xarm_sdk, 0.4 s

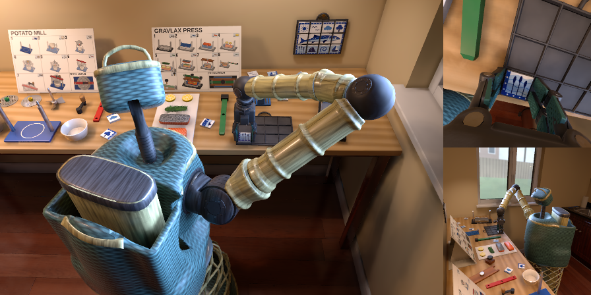R 461 -161 32, 0 -1 -100, 31 -95 1, 59. Base. Camera -516 -502 997, 64 29 -71, 38 -92 -4
arm.set_servo_cartesian([460.6, -161.4, 31.7, 179.7, 0.1, 17.9])
arm.set_gripper_position(444)
base.move(0.0, 0.0, 0.0)

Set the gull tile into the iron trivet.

arm.set_servo_cartesian([460.4, -160.7, 39.3, 179.8, 0.2, 17.8])
arm.set_gripper_position(474)
